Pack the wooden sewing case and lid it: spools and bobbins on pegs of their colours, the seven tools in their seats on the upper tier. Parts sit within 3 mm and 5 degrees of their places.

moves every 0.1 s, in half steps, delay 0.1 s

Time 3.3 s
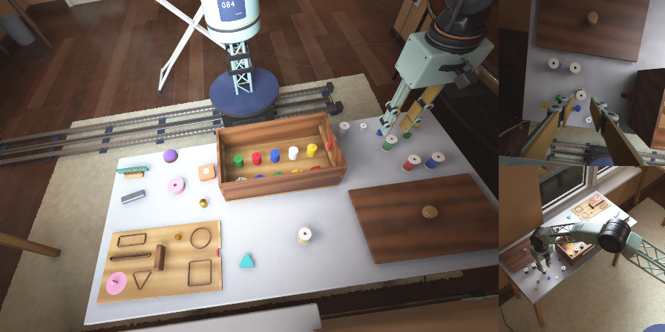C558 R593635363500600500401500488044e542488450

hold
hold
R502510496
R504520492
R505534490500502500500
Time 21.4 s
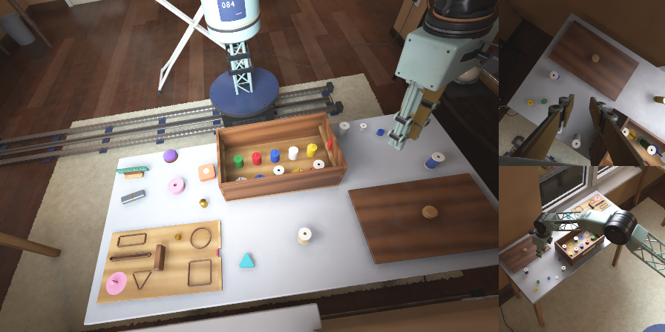C558 R592622343507599487413500450041e537485448

R612528500494520496500
R606532501494518496500
R590540502496512496500
R568542503496508496500
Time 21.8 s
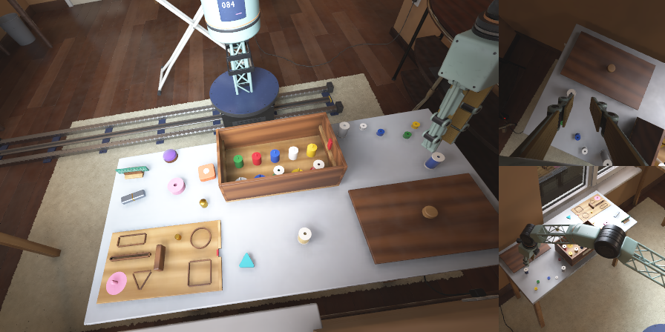C558 R615629344506599484407499462044e550500449

R538540498
R514536497
R500526498
R498514500
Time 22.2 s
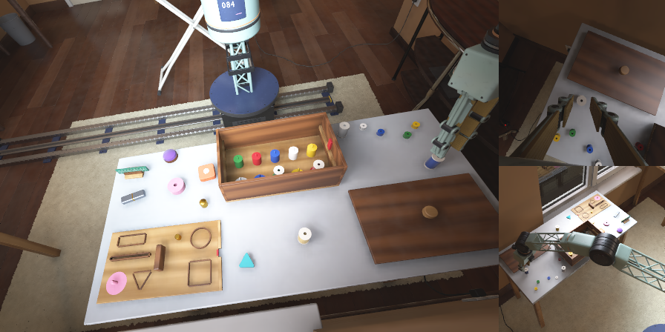C558 R618635344506598483407499463044e553507449

R500504500
hold
hold
hold
R500508500
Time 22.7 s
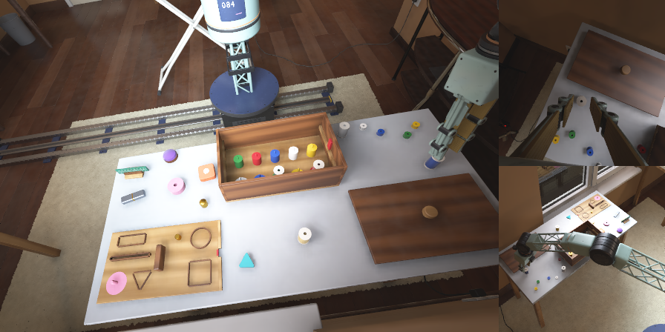C558 R618636344507598482407500463044e553506449

R500518500
R500532500
R502536500
R502536500
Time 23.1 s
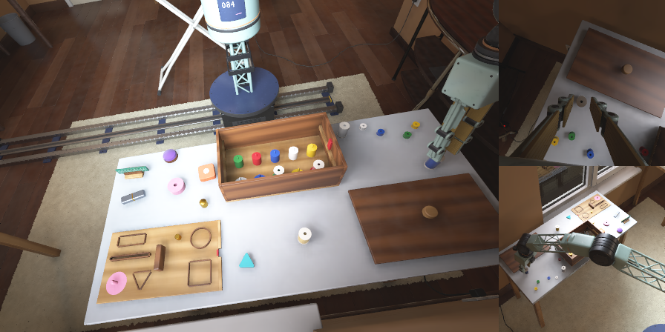C558 R618641344507598483407500463044e553510448

R500530500
R500518498
R500508498498500500479
R500504500
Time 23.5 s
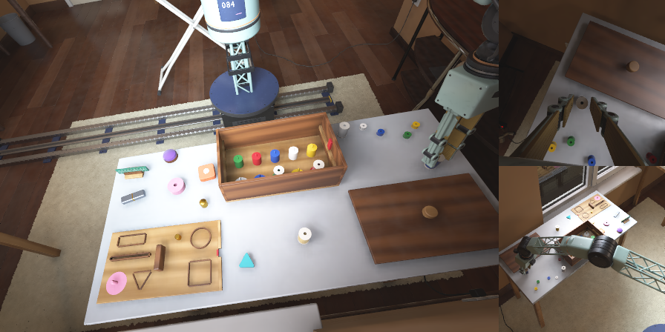C558 R618646343507598482407500463044e554513448

R500504500500500500500
R500502500
hold
hold
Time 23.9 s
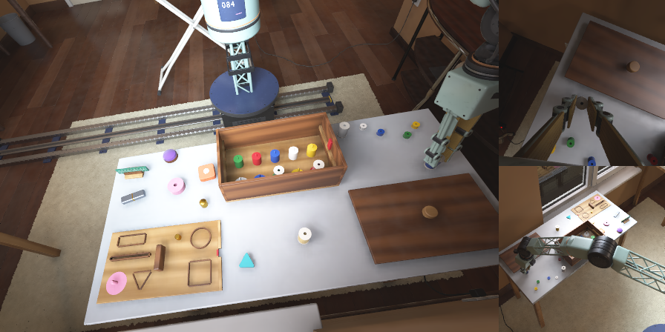C558 R618646344507598482407500463029e554513448

R500502500500500500492
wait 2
R500490500
R498476500
R484450499
R466434498
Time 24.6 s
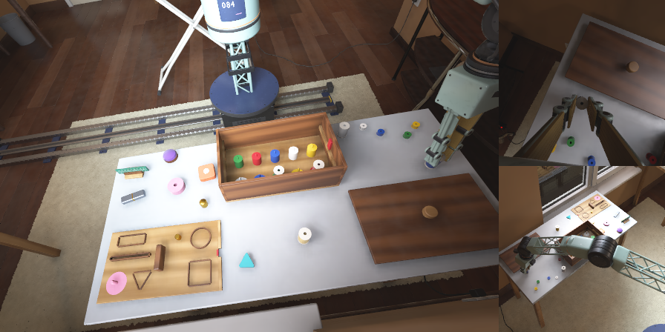C558 R617641343507598482407499463028e553508449

R438428497
R416432496
R402442493
R396450493
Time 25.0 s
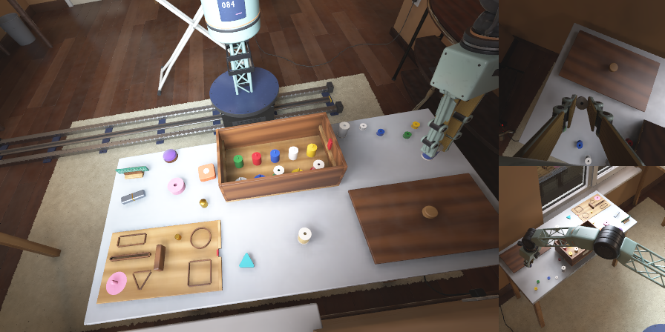C558 R604629343508598481407500463028e543490449

R392458493
R390464493
R388468494
R388474494
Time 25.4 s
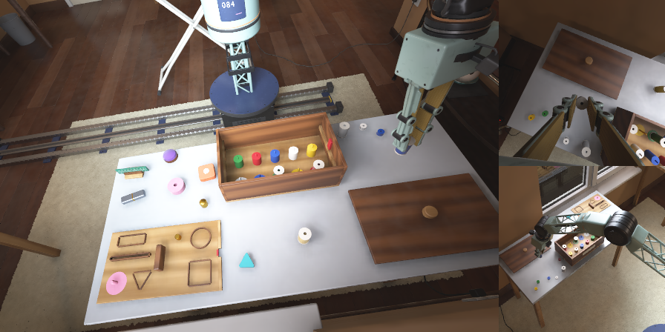C558 R582620341508598481407500463028e529476448

R388476494
R386480494
R386486494
R386488494
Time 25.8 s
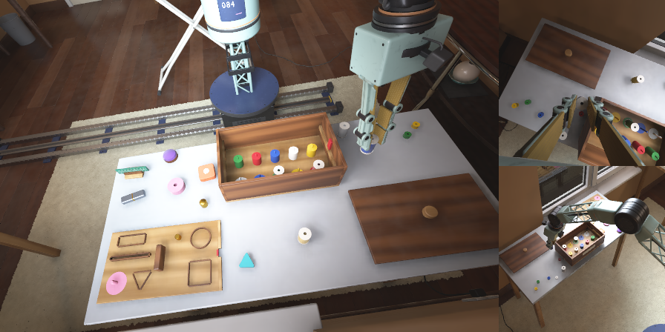C558 R559616340508598482407500463028e516467448

R386490494
R385494492
R385498492
R386504494
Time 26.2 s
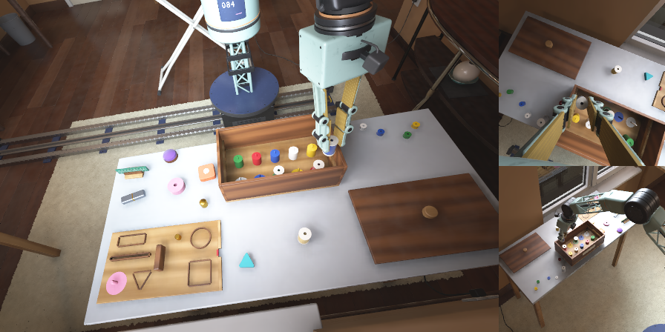C558 R535614339508598482407500463028e502462446

R386510494
R386516494
R390528493
R398540493
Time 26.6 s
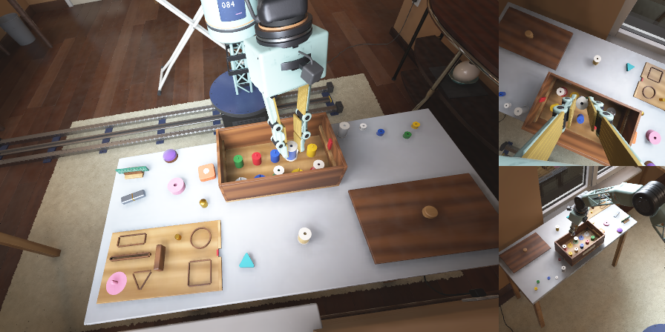C558 R512617337508598482407501463028e488462444

R420552496
R446558499
R474552499
R492540500
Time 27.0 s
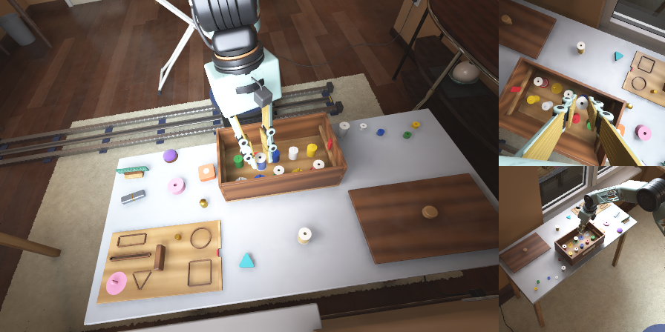C558 R496628336508598483407501463028e481468439

R500524500
R502514500
hold
hold
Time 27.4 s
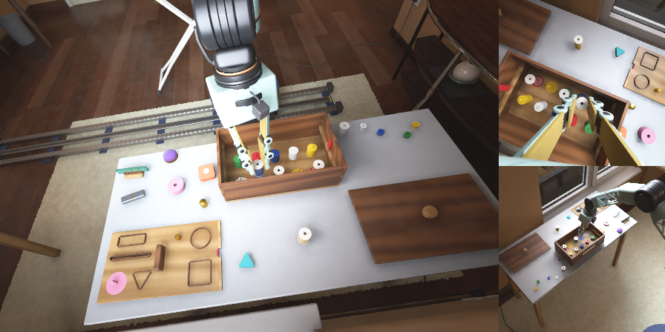C558 R497632336507598482407500463028e482470438

R500500500
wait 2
R500504500
R500508500
R500512500
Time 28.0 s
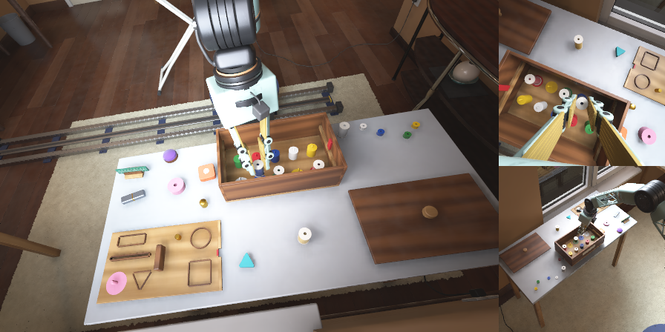C558 R497633336507598482407500463028e482470438

R500512500
R500514500
R500516500
R500518500
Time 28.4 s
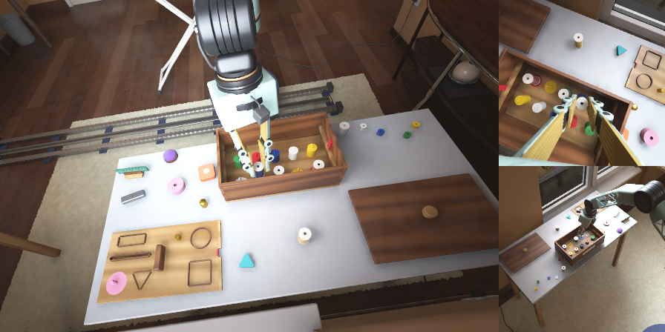C558 R497635336507598482407500463028e482472437

R500522500
R500526500
R500526500
R500522500
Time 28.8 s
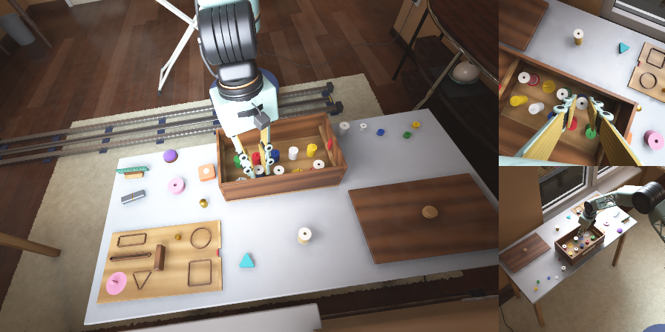C558 R497640336507598482407500463028e482476435

R500518500
R500512500
R500508500
hold
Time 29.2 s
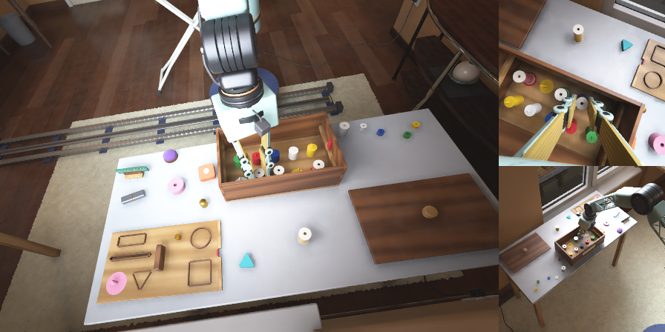C558 R497643336507598482407500463028e482477435

hold
R500500500500500500510
R500500500500500500505
hold
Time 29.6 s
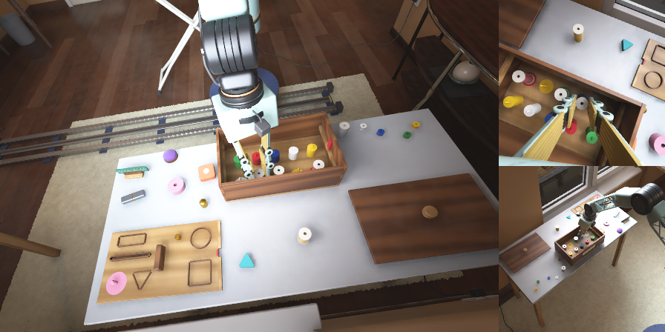C558 R497644336507598482407500463034e482477435

hold
hold
hold
R500488500
R500474500
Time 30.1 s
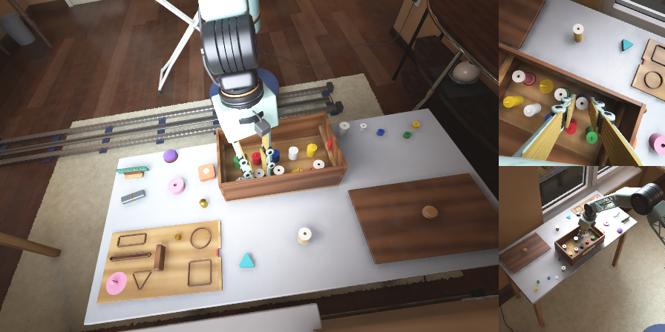C558 R497642336507598482407500463034e482477435

R500446500
R500426500
R504410496
R509412488500502500500
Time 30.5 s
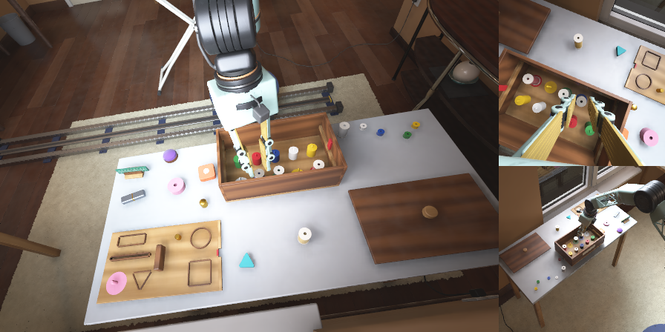C558 R497627336507598481407499463034e482468439

R522432465500504498500
R535452444498508498506
R550480419498514498500
R558500409496518498510
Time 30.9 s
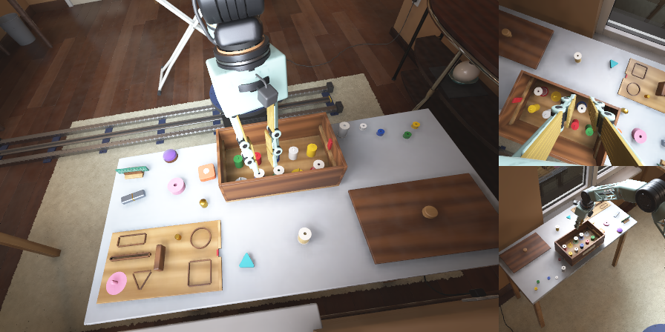C558 R503618326507598480405500469034e485469439

R561518403494520498500
R561528403490520498500
R559536405490518498500
R558548411490516498500
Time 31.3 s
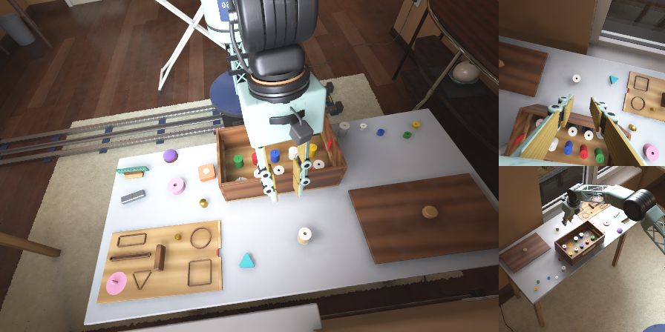C558 R515622307504597478402500482044e493490431

R546552426490512498500
R535552442490508498500
R520546465490504498500
R511540483
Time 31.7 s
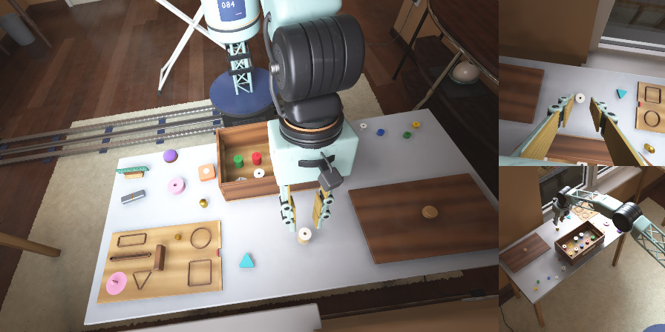C558 R523632295503597475401500488044e498511425

R502526496
R500516498
R500508498498500500500
hold
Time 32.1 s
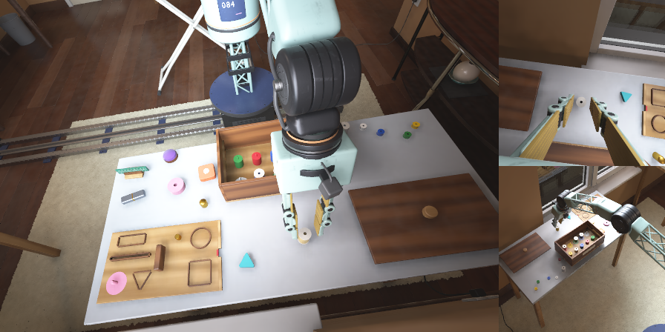C558 R523635294503596473401500489044e498512425

hold
hold
R500508500
R500518500
R500530500
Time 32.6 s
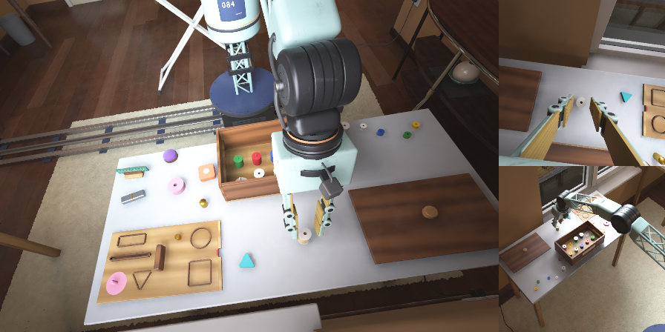C558 R523637294503596473401500489044e499513425

R500536498
R500538500
R500532500
R500518500
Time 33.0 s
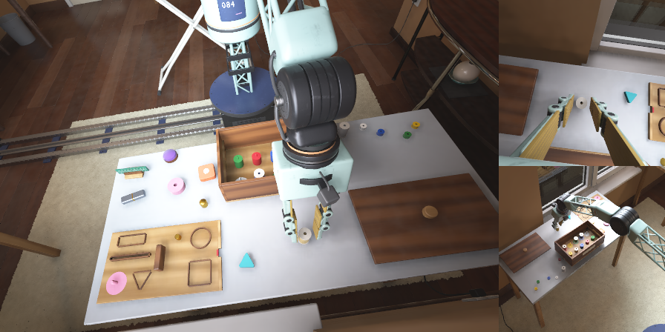C558 R523644294503596473401500489044e499518424

R500508500500500500480
R500506500
hold
hold
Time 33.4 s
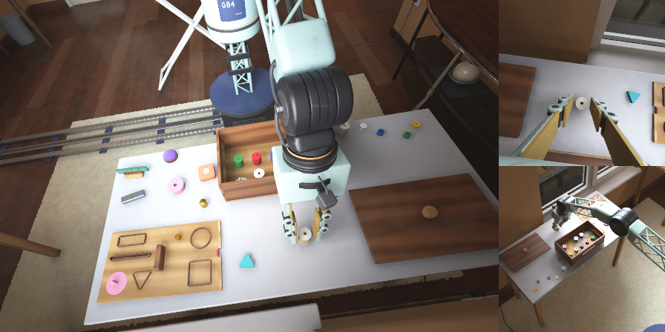C558 R523646294503596473401500489040e499519424

hold
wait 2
R500500502500500500492
hold
R500500500
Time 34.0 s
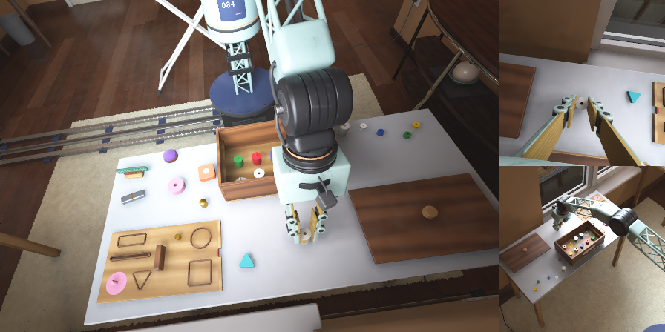C558 R523646294503596473401500489029e499519424

hold
hold
R500490500
R500476502
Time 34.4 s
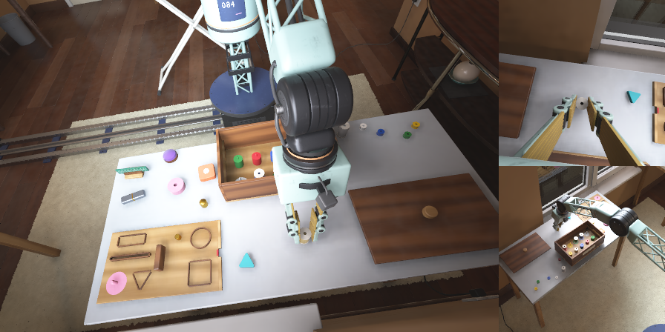C558 R523646294503596473401500489028e499519424

R500452510
R501434520
R500420540
R501416558
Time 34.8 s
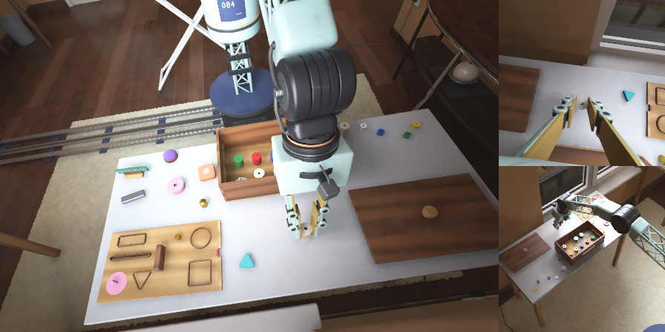C558 R523635297503596472401500488028e499503428

R502420574
R502428584
R501442592
R501452598
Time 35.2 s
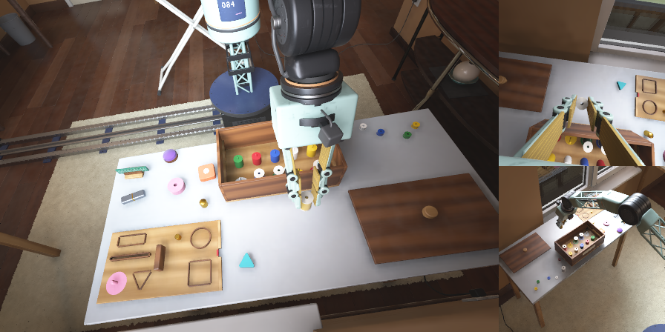C558 R524620312503595470401500489028e499476438

R503472602
R505494600
R504522584
R501546564
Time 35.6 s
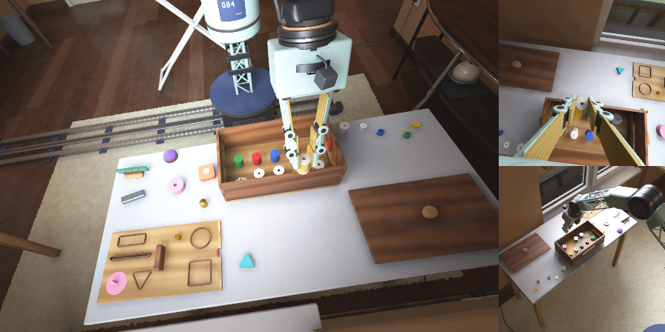C558 R525616335503596471401500489028e500460447

R500566536
R499568518
R500554506
R500538502
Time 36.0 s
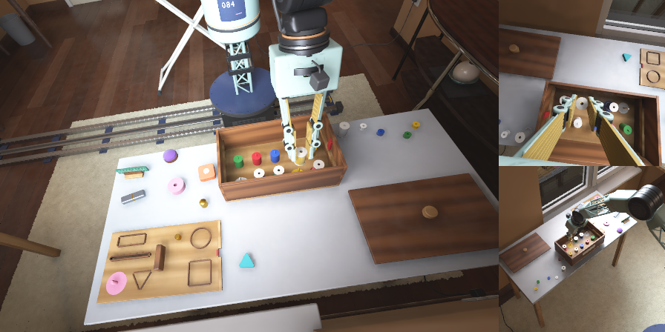C558 R524628340503596473401500489028e501465445

R500520500
R500512500
R500508500
hold
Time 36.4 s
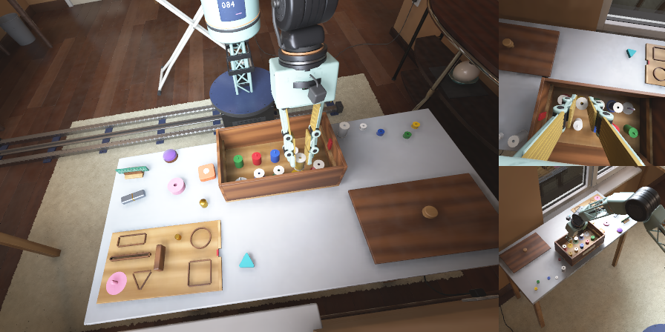C558 R524632340503596473401500489028e501467443

hold
hold
R500502500
R500508500
R500512500
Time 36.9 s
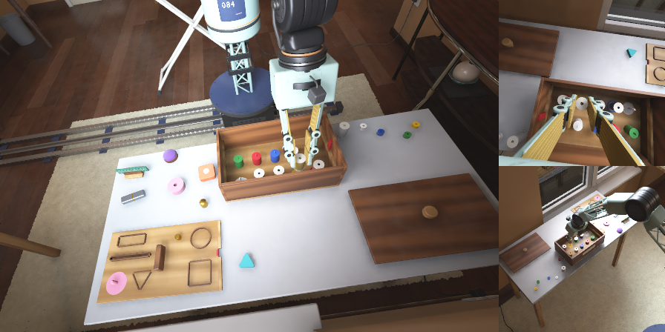C558 R524632340503596473401500489028e501468443

R500514500
R500512500
R500514500
R500518500
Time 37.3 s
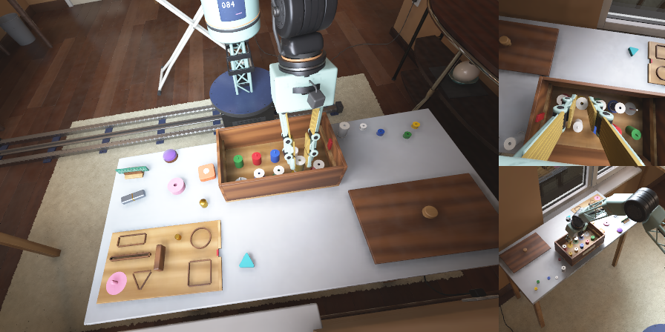C558 R524635340503596473401500489028e502469442

R500522500
R500526500
R500526500
R500524500
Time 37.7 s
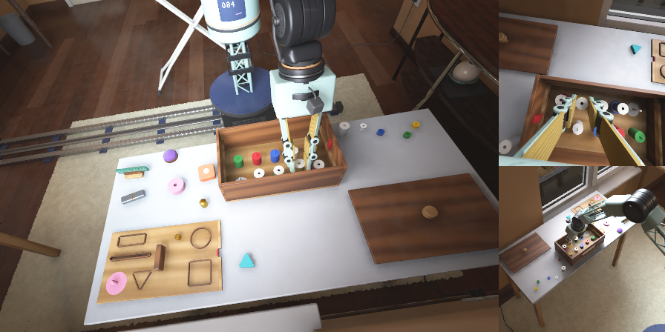C558 R524640340503596473401500489028e502473440

R500518500
R500512500
hold
R500502502
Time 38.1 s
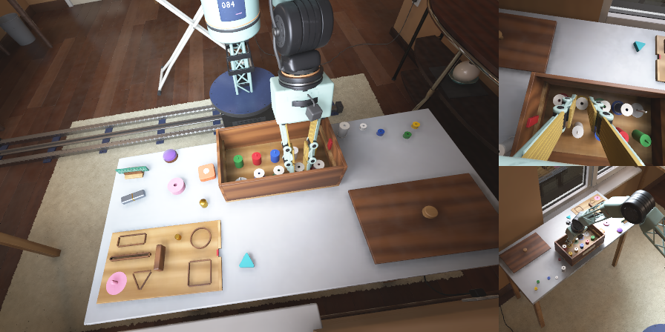C558 R525643340503596473401500489028e502475440

hold
hold
hold
R500500498500500500510
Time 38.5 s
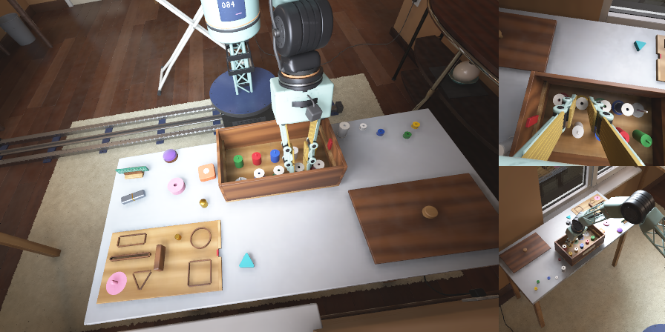C558 R525643340503596473401500489028e502475440

R500500500500500500505
hold
R500500500
hold
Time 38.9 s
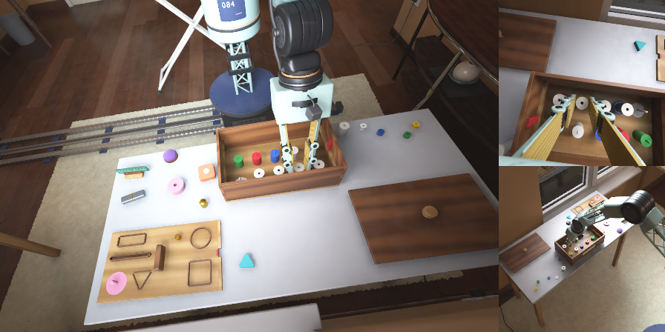C558 R525643340503596473401500489034e502475440

hold
hold
R500488500
R500474500
R500446502
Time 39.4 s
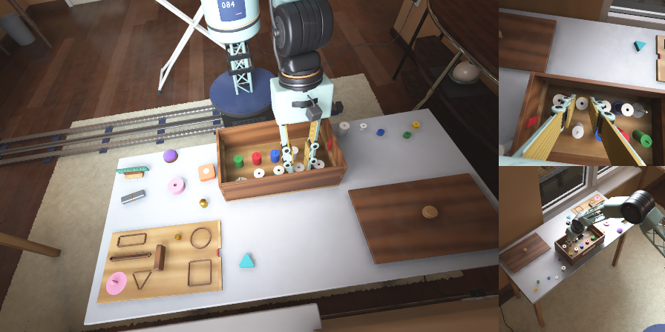C558 R525642340503596473401500489034e502473440

R504426504
R517414515504502500500
R534420532508504502503
R555438553512510501500
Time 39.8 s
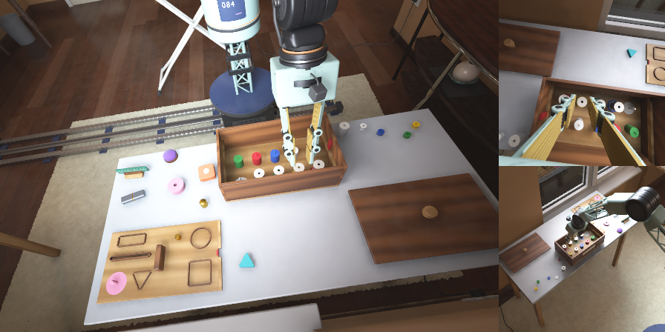C558 R526627342503596473401500489034e503462447

R571452569516514501508
R580470576518516501500
R584486580520518501500
R586500582520518501500
